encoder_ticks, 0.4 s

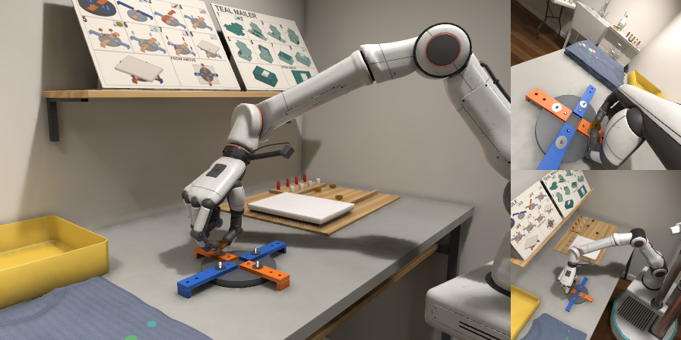R joints -39 29 87 24 64 -104, 473 492 38, 0 -2 -100, -24 97 -2, 8, tips 24 46 154, 25 86 156, 9 65 89, -14 61 80, -31 60 72. Torso joints 368. Base. Camera -263 913 358, 81 -56 -18, -57 -82 0
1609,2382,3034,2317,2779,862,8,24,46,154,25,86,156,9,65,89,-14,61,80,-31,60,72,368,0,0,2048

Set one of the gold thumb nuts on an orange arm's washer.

1612,2382,3039,2326,2774,855,0,26,54,152,27,78,153,9,65,89,-15,61,80,-31,60,72,368,0,0,2048
